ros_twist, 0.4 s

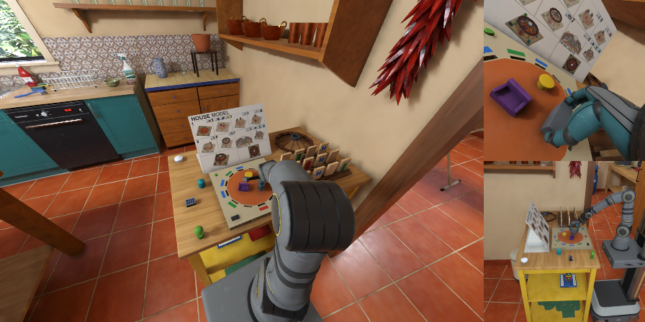R 421 -172 58, 3 -1 -100, 84 -54 3, 49, tips 15 8 105, 18 69 106, 3 69 105. Base. Camera 16 122 614, 68 -33 -65, -43 -90 0

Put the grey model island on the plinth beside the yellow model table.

twist: {linear: {x: 0.004, y: -0.006, z: -0.010}, angular: {x: -0.01, y: 0.00, z: 0.01}}
gripper: {position: 0.034}
thumb: {thumb_x: 0.000, thumb_y: 0.000, thumb_z: 0.000}
index: {index_x: 0.000, index_y: 0.000, index_z: 0.000}
middle: {middle_x: 0.000, middle_y: 0.000, middle_z: 0.000}
cmd_vel: {linear: {x: 0.000, y: 0.000}, angular: {z: 0.000}}
